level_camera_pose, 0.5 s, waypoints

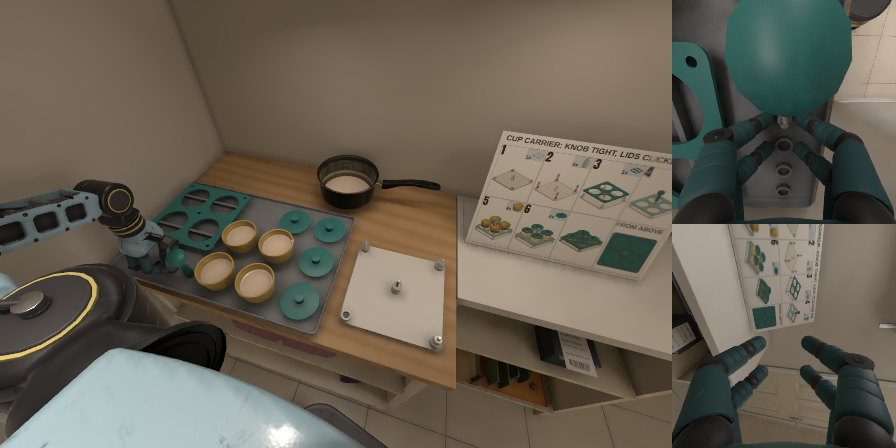R 539 381 84, 44 20 88, 9 -98 18, 36, tips 19 -26 131, 19 26 131, -19 26 131, -19 -26 131. L -440 559 360, 0 100 0, -29 0 -96, 20, tips 19 18 131, 19 -18 131, -19 -19 131, -19 19 131. Base. Head 32 49. Camera 1011, 0 75 66, 100 0 0
R635595271544520588509402518036t500500500i500500500m500500500r500500500 L390640340500600500471500404020t500500500i500500500m500500500r500500500 B500500500 E500500

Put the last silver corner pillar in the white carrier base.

L390640340500600500471500404011t500496499i500505499m500507500r500491500
